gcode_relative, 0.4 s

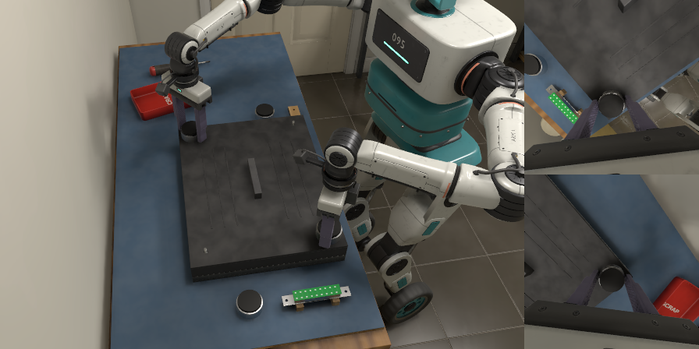R 632 -178 92, 0 0 -100, 42 -91 0, 63. L 466 263 92, 0 0 -100, -71 -71 0, 63. Base. Camera 901 807 1020, -30 -61 -74, -90 43 1

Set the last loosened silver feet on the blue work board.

T1 G91 G1 X0.0 Y0.0 Z-0.6 A0.0 B0.2 C-51.0 S63.3
T2 G91 G1 X0.0 Y0.0 Z0.1 A0.0 B-0.1 C-51.3 S63.2
